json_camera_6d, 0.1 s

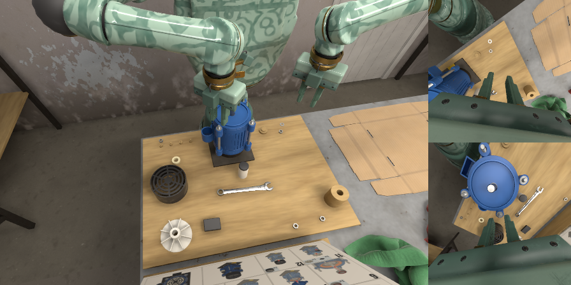R 13 -64 588, 1 58 81, 83 45 -33, 22. L 261 -121 637, 2 58 81, 83 44 -34, 27. Base. Camera 1483, -2 -59 -81
{"right": {"position": [0.013, -0.064, 0.588], "rotation": [0.556, -0.681, 0.476, 0.831, 0.446, -0.333], "gripper": 0.022}, "left": {"position": [0.261, -0.121, 0.637], "rotation": [0.559, -0.681, 0.474, 0.829, 0.441, -0.344], "gripper": 0.027}, "base": [0.000, 0.000, 0.000]}

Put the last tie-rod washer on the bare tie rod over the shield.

{"right": {"position": [0.013, -0.065, 0.587], "rotation": [0.556, -0.680, 0.477, 0.831, 0.445, -0.334], "gripper": 0.022}, "left": {"position": [0.261, -0.121, 0.636], "rotation": [0.558, -0.679, 0.476, 0.829, 0.440, -0.344], "gripper": 0.027}, "base": [0.000, 0.000, 0.000]}
